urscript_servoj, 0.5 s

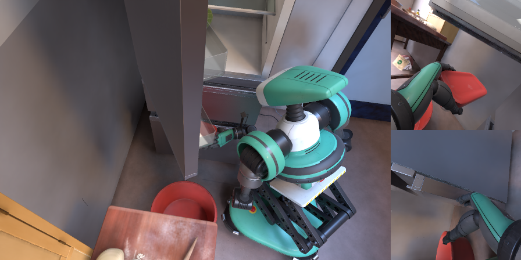R joints -1 26 -33 73 8 52 106, 320 -92 351, 35 93 13, 90 -30 -31, 96, tips 15 -12 123, 21 106 124, 4 106 125, -13 107 122, -28 104 102. L joints 17 13 -44 132 -95 -110 133, 452 225 686, 84 47 -28, 40 -87 -27, 90, tips 0 8 121, 20 -102 125, 4 -92 125, -13 -119 114, -28 -116 94. Torso joints 12. Camera -92 711 1809, 43 -34 -83, -59 -81 2
servoj([-0.0214, 0.4452, -0.5764, 1.2663, 0.1454, 0.9156, 1.8520]) # right
rq_move(0) # right
set_thumb([0.015, -0.012, 0.123]) # right
set_index([0.021, 0.106, 0.124]) # right
set_middle([0.004, 0.106, 0.125]) # right
set_ring([-0.013, 0.107, 0.122]) # right
set_little([-0.028, 0.104, 0.102]) # right
servoj([0.3001, 0.2194, -0.7632, 2.3012, -1.6633, -1.9127, 2.3196]) # left
rq_move(17) # left
set_thumb([0.000, 0.008, 0.121]) # left
set_index([0.020, -0.102, 0.125]) # left
set_middle([0.004, -0.092, 0.125]) # left
set_ring([-0.013, -0.119, 0.114]) # left
set_little([-0.028, -0.116, 0.094]) # left
set_torso([0.012])

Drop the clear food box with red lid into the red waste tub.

servoj([-0.0225, 0.4460, -0.5757, 1.2696, 0.1457, 0.9145, 1.8513]) # right
servoj([0.1361, 0.1938, -0.5216, 2.2229, -1.3808, -1.8312, 2.4176]) # left
rq_move(56) # left
set_thumb([0.001, 0.001, 0.124]) # left
set_index([0.019, -0.095, 0.127]) # left
set_middle([0.005, -0.092, 0.125]) # left
